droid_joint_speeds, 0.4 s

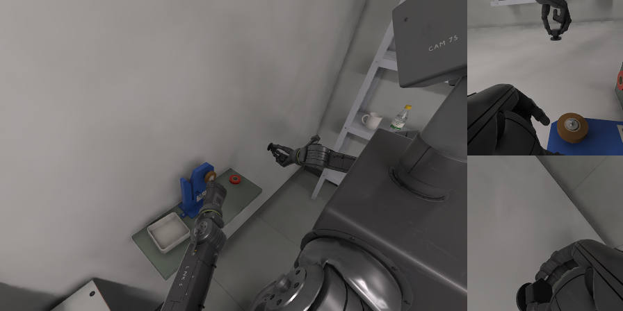R joints -31 50 5 140 1 -62 -148, 424 -348 197, 100 0 0, 0 -34 -94, 23, tips 12 21 104, 20 56 105, 5 57 105, -9 36 47, -18 35 43. L joints 22 37 -60 117 -18 -17 10, 468 -19 166, 82 -29 -49, 0 87 -50, 25, tips 13 -13 106, 13 -64 107, 5 -37 61, -8 -34 54, -18 -33 49. Torso joints 791. Base. Camera 115 325 715, 48 -62 -62, -75 -66 7

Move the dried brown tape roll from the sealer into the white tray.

[-0.01, 0.00, 0.00, 0.01, 0.00, 0.00, 0.00, 0.90, 0.000, 0.000, 0.000, 0.000, 0.000, 0.000, 0.000, 0.000, 0.000, 0.000, 0.000, 0.000, 0.000, 0.000, 0.000, 0.13, -0.23, -0.09, -0.13, 0.03, -0.13, -0.06, 0.40, -0.001, 0.002, -0.001, -0.001, -0.004, -0.001, 0.002, 0.000, 0.000, -0.002, 0.000, 0.000, -0.001, -0.002, 0.001, 0.000, 0.000, 0.000, 0.000]
